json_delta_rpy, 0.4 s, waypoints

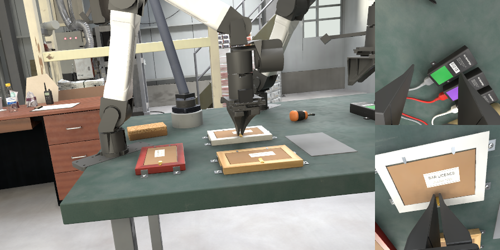R 261 -57 27, 0 0 -100, 62 79 1, 6. L 398 294 110, -6 -3 -100, -6 100 -2, 75. Camera 769 -663 232, -74 64 -22, 66 74 -9

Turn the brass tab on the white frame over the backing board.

{"right": {"position": {"x": 0.1, "y": 0.5, "z": 0.1}, "rotation": {"roll": 0.1, "pitch": 0.1, "yaw": -1.3}, "grip": 0.23}, "left": {"position": {"x": 0.0, "y": -0.1, "z": 0.0}}}
